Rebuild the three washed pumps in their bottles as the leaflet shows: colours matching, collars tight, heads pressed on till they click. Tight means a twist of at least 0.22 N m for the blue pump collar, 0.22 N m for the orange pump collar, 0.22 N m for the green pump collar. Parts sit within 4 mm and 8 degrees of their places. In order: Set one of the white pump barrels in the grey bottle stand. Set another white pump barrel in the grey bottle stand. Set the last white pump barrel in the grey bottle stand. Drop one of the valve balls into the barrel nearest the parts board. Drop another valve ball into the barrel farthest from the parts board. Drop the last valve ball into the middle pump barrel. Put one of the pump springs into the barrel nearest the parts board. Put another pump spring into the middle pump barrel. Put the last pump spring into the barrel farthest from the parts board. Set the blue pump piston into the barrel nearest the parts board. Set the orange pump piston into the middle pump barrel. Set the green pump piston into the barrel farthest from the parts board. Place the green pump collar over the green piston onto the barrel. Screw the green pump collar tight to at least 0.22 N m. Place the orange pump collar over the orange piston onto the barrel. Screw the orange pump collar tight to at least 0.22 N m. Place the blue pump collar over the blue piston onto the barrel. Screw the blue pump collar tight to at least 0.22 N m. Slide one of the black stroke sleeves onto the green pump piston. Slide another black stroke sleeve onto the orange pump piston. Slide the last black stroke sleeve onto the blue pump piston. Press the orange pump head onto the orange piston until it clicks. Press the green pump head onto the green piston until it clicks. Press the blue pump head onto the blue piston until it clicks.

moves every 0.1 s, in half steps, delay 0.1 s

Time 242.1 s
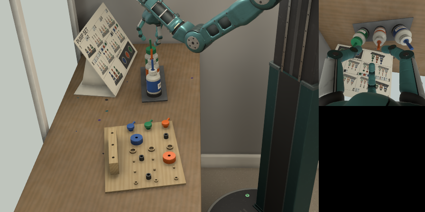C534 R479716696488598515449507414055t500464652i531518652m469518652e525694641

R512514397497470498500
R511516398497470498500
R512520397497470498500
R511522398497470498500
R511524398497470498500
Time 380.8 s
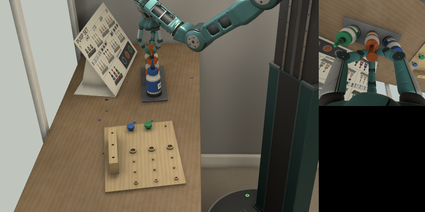C534 R476724698499600501480501402022t500481651i517510651m483510651e523690645

R500534497
hold
hold
hold
hold
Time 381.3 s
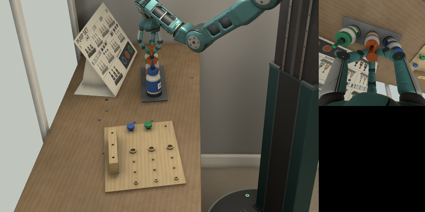C534 R476725698499600501480501402022t500481651i517510651m483510651e523690645

hold
R498516499498500496500
R497506498498500493500
R496498499498500493500
R496490499499500494500
R498490499
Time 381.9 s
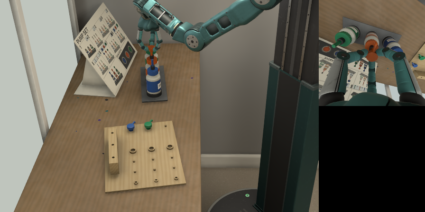C534 R476724698502600500480500402022t500481651i517510652m483510651e522689645

hold
hold
R500500500
R500504500t500522488i471483480m528484481
R501504498t500508497i489494495m510494495
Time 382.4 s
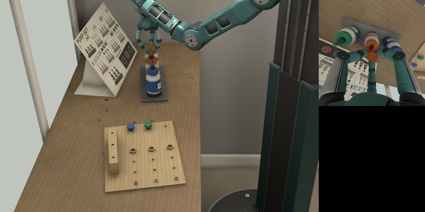C534 R475724698503600500480501402022t500481651i517510652m483510651e521688645

R501504498t500499500i500500501m500500501
Rt500499500i501500500m499500500
Rt500499500i501501500m499501500
Rt500499499i501501499m499501499
Rt500495499i504503499m496503499
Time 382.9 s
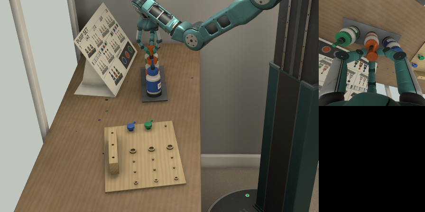C534 R476724698503600500480501402028t500478652i520511653m481511652e522689645

Rt500493500i505503499m494503500
Rt500495501i504503500m495503501
hold
hold
hold
R500476500
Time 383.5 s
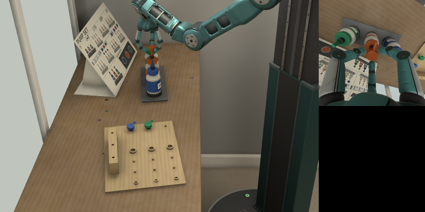C534 R476725698503600500480501402040t500472652i524514652m476514652e522689645

R499452492500496500500
R494454458500488500500t500503499i496498499m504497499
R487470423500478500500t500501500i500500501m501500500
R485490402500472500500t500504499i496498499m505497498
R485508396500470500500t500499501i501501501m498501501
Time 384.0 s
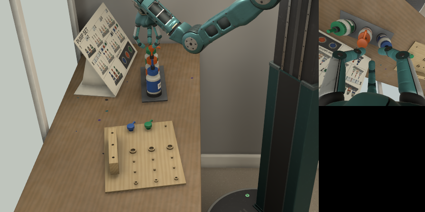C534 R473716684502600501495501400036t500474652i523513652m478513652e521692638

R488524399499470502500m498501501
R490532403499472502500
R493538405497472500500
R493542405497472500500
R495544406499472502500
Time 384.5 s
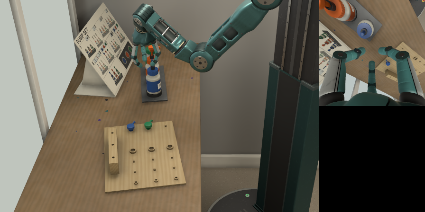C534 R471725657501600501522501402038t500473653i524514653m476514653e527702623

R497546406500472500500
R500548406498472499500
R501548408497472500500
R502548410499472502500
R502550410499474502500
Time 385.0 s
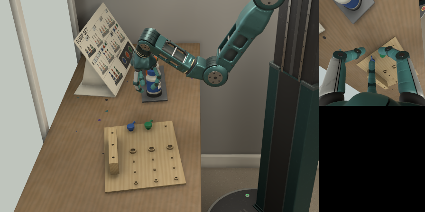C534 R470738631501600501548501412038t500473653i524514653m476514653e537710611

R503552412497474500500
R502554420497476500500
R502548447499484502500
R500538473500492500500
R500524490
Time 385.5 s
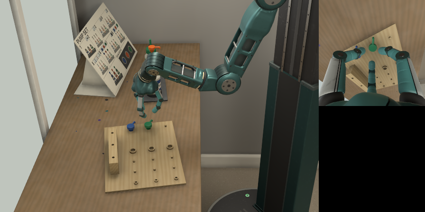C534 R471750614500600501562500422038t500473653i524514653m476514653e544713606

R501512496
R498504499499500502500
hold
hold
hold
hold
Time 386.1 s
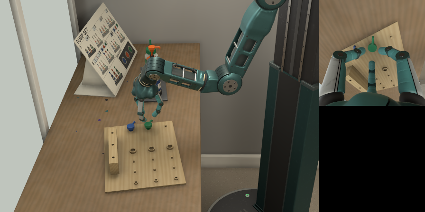C534 R471753613500600500563500422038t500473653i524514653m476514653e545713605

R503516500
R503532500
R503538500
R503536500
R503530500
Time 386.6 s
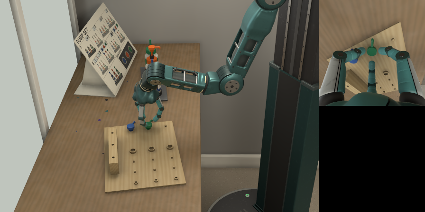C534 R471759613500600500562500422038t500473653i524514653m476514653e547714605

R500520500
R500514500
R500510500
R500506500
hold
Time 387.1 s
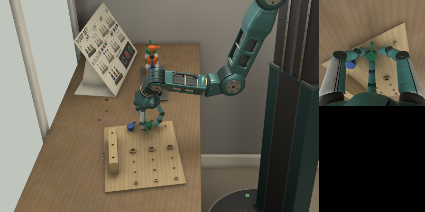C534 R471764613500600500562500422038t500473653i524514653m476514653e548714605

hold
Rt500503500i497498500m503498500
Rt500509500i492496500m508496500
Rt500503499i496498499m504498499
Rt500513495i483490492m517490492
Rt500503499i497498499m504498499
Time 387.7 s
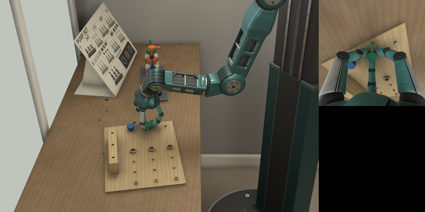C534 R471764613500600500562500422026t500478652i518510652m482511652e548714605

Rt500515494i483490491m517490491
Rt500525487i471483480m529483480
Rt500531481i464479471m536479471
Ri465480472
Ri466480473m535480473
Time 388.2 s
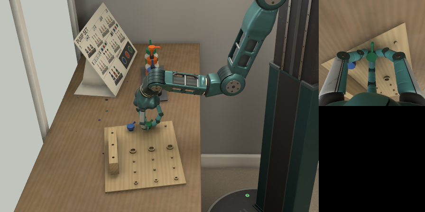C534 R471764613500600500562500422022t500480652i516510651m483510651e548714605

Rt500530482
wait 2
R500476507
R500450517500504500500
R501434538500512500500
R500430560498520499500
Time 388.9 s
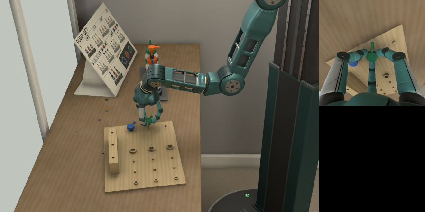C534 R471757616500600500561500420022t500480652i517510651m483510651e546714606

R500430574500524497500
R500434580501526498500
R500436584501528498500
R500438584501526498500
R500436584502526501500
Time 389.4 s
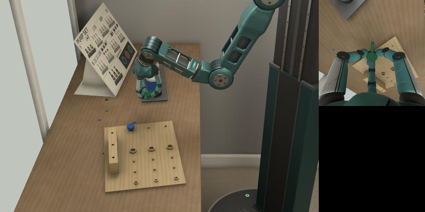C534 R471738637500600500540499408022t500480652i517510651m483510651e536709614

R501438586502528501500
R501442586501528498500
R502446588501526498500
R502452591501526498500
R503456594500528500500
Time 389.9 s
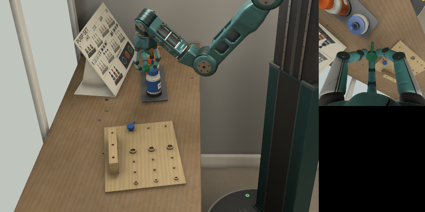C534 R472722661500600500515500401022t500480652i517510651m483510651e525700627

R503460597500528500500
R506464596500526500500
R506468599502528501500
R505474601503528500500
R507476602503526500500
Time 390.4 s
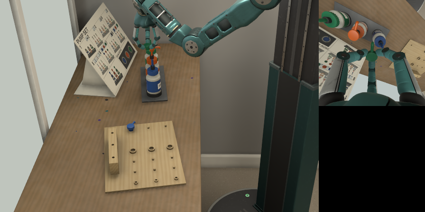C534 R473712688500600499488499401022t500480652i517510651m483510651e519687643

R505480601502526501500
R507486602502526501500
R507492595502526501500
R504506568502518501500
R501518538502510501500i466479473m534479473
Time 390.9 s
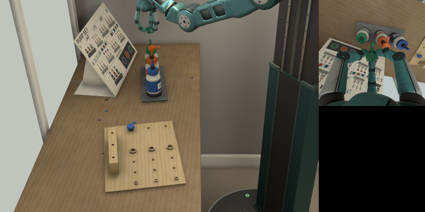C534 R475709713501600500466500406022t500480652i517510651m483510651e517672657

R500516517i466479473m534479473
R500508507500502500500i466479473m534479473
Ri466479473m534479473
Ri466479473m534479473
Ri466479473m534479473
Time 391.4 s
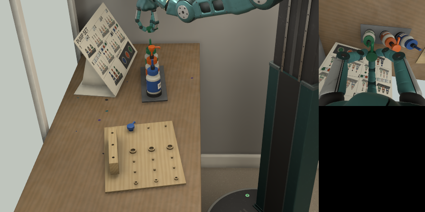C534 R475712719500600499461500408022t500480652i517510651m483510651e516667660

Ri466479473m534479473
Ri466479473m534479473
Ri466479473m534479473
Ri466479473m534479473
Ri467479473m534479473
Ri467479473m534478473
Ri467479473m534478473
R502504501i467479473m534478473
R498518509i467479473m534478473
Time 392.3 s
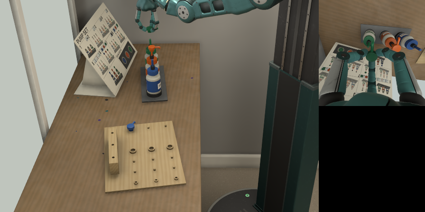C534 R475712719500600500462500408022t500480652i517510651m483510651e516667660

R498534516i467479473m534478473
R498538516i467479473m534478473
R498540509i467479473m534478473
R499536504502500501500i467479473m534478473
R499532502i467479473m534478473
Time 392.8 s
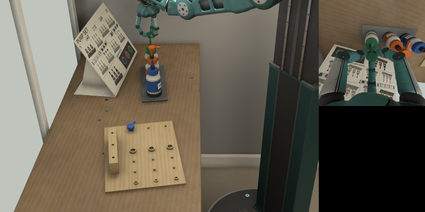C534 R475722722500600500462500408022t500480652i517510651m483510651e516665662

R500518500i467479473m534478473
Ri467479474m534478473
Ri467479474m534478473
Ri467479474m533478473
R500514497i467479474m533478473
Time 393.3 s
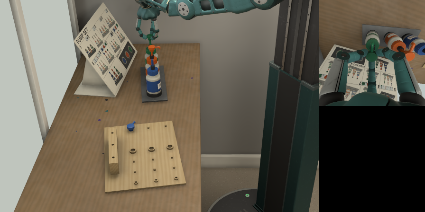C534 R474723723500600501462500408022t500480652i516510651m483510651e516665662

R502520497i467479474m533478473
R502526497i467479474m533478474
R504532495i467479474m533478474
R504536495i467479474m533478474
R504536495i465480473m535480473
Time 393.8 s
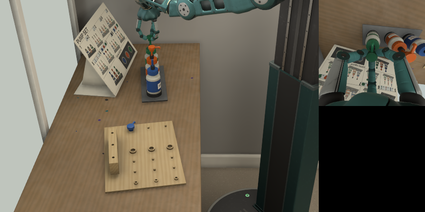C534 R475724723499600502462501408022t500480651i516509651m483510651e516665662

hold
hold
hold
R502534494t500532480i463479469m537478469
R502540494t500534478i461478466m539477466
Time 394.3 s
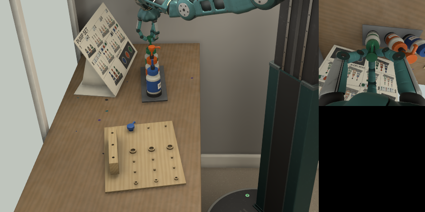C534 R475725723499600502462501408022t500480651i516509651m483510651e517665662

Rt500534477m540477465
hold
hold
hold
R502526494496500495500
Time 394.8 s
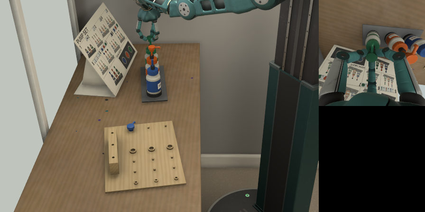C534 R475725723499600502462501408022t500480651i516509650m483510651e516665662

R501512496
R500502497496500495500
R498492499499500494500
R500490497
hold
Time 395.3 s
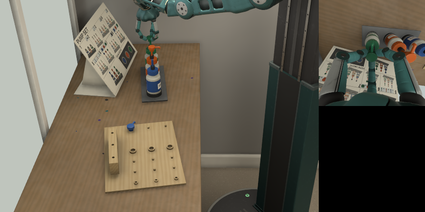C534 R474724722503600501462502408022t500480651i516509651m483510651e516664662

hold
Ri461477465
hold
hold
R501500498
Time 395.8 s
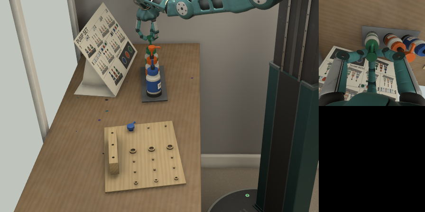C534 R475724722503600501462502408022t500480651i516509651m483510651e516664661

R501504498t500527485i468482476m532481476
R501506498t500510496i488493494m512493494
Rt500499500i500500501m500500501
Rt500499500i501500500m499500500
Rt500499500i501501500m499501500
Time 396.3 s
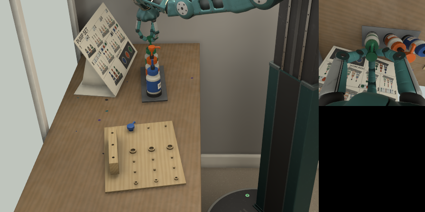C534 R475724722503600501462502408027t500478652i518510652m481511652e515664661

Rt500499499i501501499m499501499
Rt500497499i503502499m497502499
Rt500496499
Rt500497500
Ri503502501m498501501
Rt500499501m498501501
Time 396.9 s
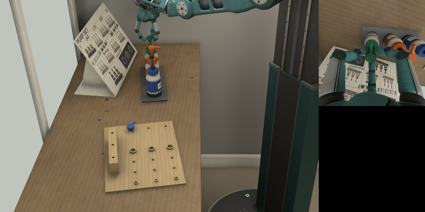C534 R475725722503600501462502408035t500474651i522513651m478513651e516664661

Rt500499501m498501501
Rt500499501i502501501
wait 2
R500474500t500499500
R499450492500498500500t500500501
R490454463500488500500t500500501
R482468430500476500500t500501500
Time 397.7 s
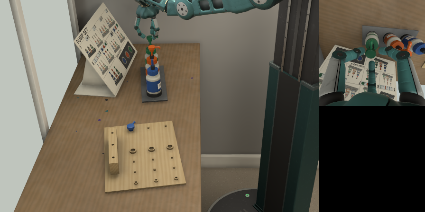C534 R474719722502600501462502408039t500472652i524514652m476514652e516665661

R479482407500470500500t500500499
R476496398497468500500
R475506397497466500500
R476512398498464499500
R478520399498464499500
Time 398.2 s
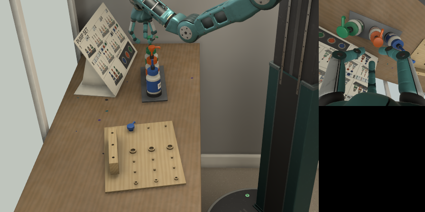C534 R468716695502600501492501400039t500472652i524514652m476514652e517686643

R478526399497464500500
R479530397499464502500
R482532400499464502500
R483534402498464499500
R483536402498464499500
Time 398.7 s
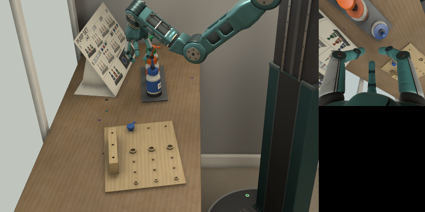C534 R462723667501600501527501404039t500472652i524514652m476514652e522697627

R483538405499466502500
R486540405499466502500
R486542405497464500500
R486542405497464500500
R487542406499464502500
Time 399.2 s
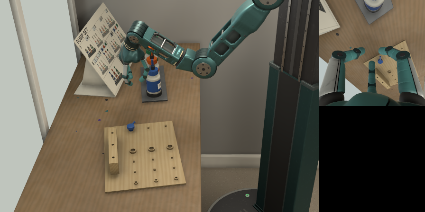C534 R459733643501600501555500416039t500472652i524514652m476514652e527703617

R487544406499464502500
R486546408497464500500
R488550412497466500500
R492548434500476500500
R496540462500486500500
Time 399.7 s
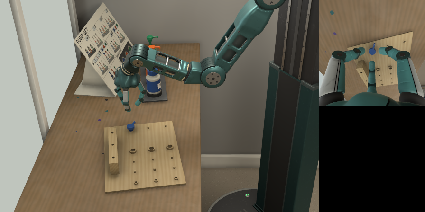C534 R455747615501600500581499441039t500472652i524514652m476514652e532707606

R498526483499492502500
R499514492
R500506497
hold
hold
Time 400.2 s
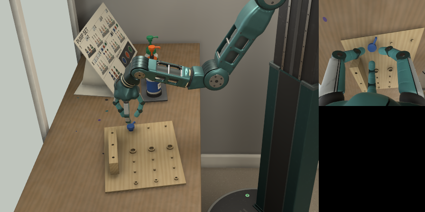C534 R454752611500600500584500445039t500472652i524514652m476514652e533708605

R500500500
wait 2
R502516501500496500500
R502532501500494500500
R502538501500496500500
R500536500500498500500
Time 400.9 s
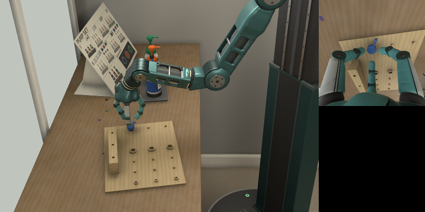C534 R454756611500600500585500447039t500472652i524514652m476514652e534708606

R500528500
R500518500
R500514500
R500512500
hold
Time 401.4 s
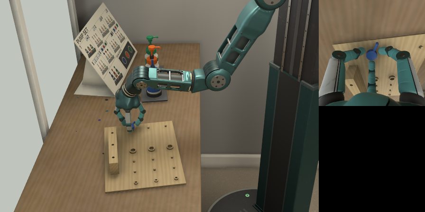C534 R454763612500600500585500448039t500472652i524514652m476514652e535709606

hold
Rt500502500i498499500m502499500
Rt500507500i493496500m506496500
Rt500511500i490494500m509495500
Rt500503499i495497498m504497498
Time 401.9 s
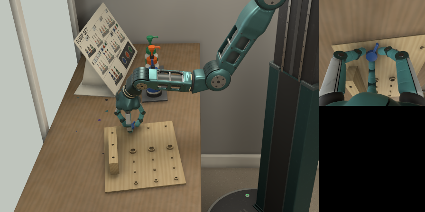C534 R454764612500600500585500448028t500478652i519511653m481511652e535709606

Rt500512494i484491491m517490491
Rt500523487i472484480m529483480
Rt500529483i466480473m535480473
Ri467481474
hold
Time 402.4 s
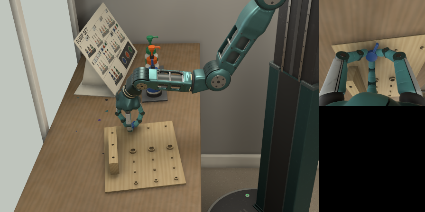C534 R454764612500600500585500448022t500480651i516509651m483510651e535709606

Ri468481475
hold
R500496500
R500478503
R503456512500504500500
R510442537500516500500
R516438562500526500500
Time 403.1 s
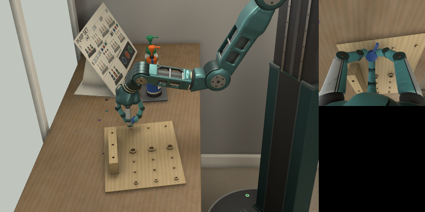C534 R455757614500600500584500446022t500480651i516510651m483510651e535709606

R520440577502530501500
R520444580502532501500
R521446583502534501500
R522446581502536501500
R520446580502534501500
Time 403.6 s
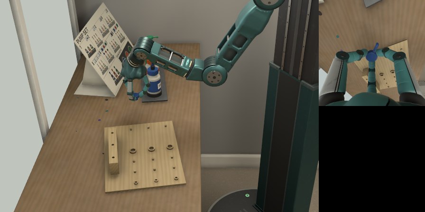C534 R461741635498600501564502423022t500480651i516510651m483510651e534708612

R522448578500534500500
R522448578501534498500
R521448575503534500500
R522446571503534500500
R525446563500534500500
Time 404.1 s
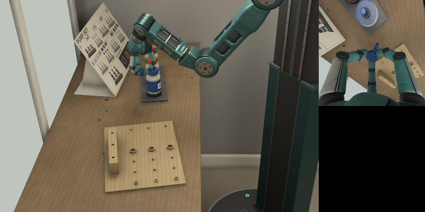C534 R467725658498600502532503405022t500480651i516510651m483510651e528703623

R528446556498532499500
R527444550500532497500
R527448545498534496500
R527458540497532498500i468481475m533480474
R521480528498522499500
